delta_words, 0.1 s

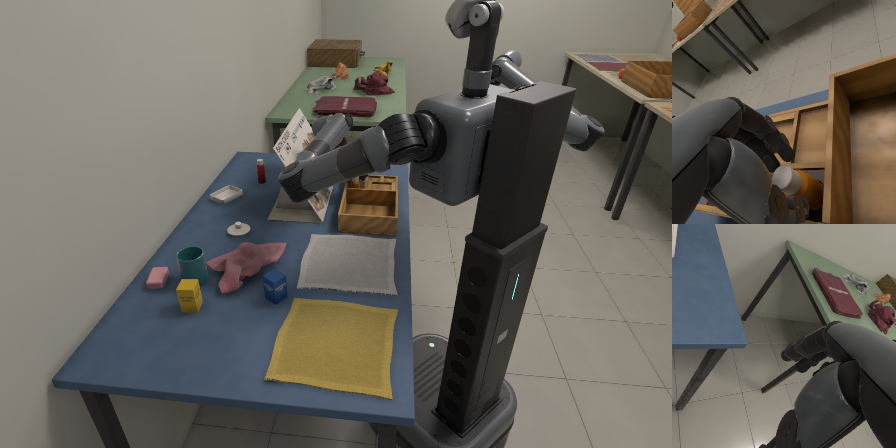R 511 524 1666, 0 100 0, -63 0 78, 96, tips 17 -13 122, 29 106 123, 6 107 125, -18 107 121. L 66 688 1443, 1 100 1, -90 1 -43, 36, tips 17 -21 124, 26 -73 125, 6 -73 125, -13 -41 66. Base. Camera 789, 0 52 85, 100 1 0

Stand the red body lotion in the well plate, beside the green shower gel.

R right 0 L left 1 up 6 close 1t500500500i500500500m500500500r500500500 B500500500
